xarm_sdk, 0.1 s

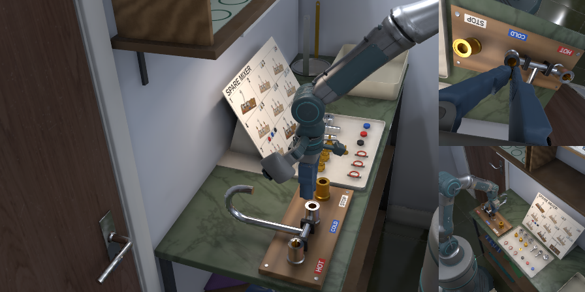R 362 304 112, -2 2 -100, -50 86 2, 4. Base. Camera -363 1015 924, 70 -45 -55, -58 -81 -8
arm.set_servo_cartesian([361.9, 303.9, 111.7, 178.7, -0.3, -149.7])
arm.set_gripper_position(38)
base.move(0.0, 0.0, 0.0)

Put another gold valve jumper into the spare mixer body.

arm.set_servo_cartesian([353.8, 299.1, 104.5, 178.7, -0.3, -149.7])
arm.set_gripper_position(0)
base.move(0.2, -0.2, 0.0)
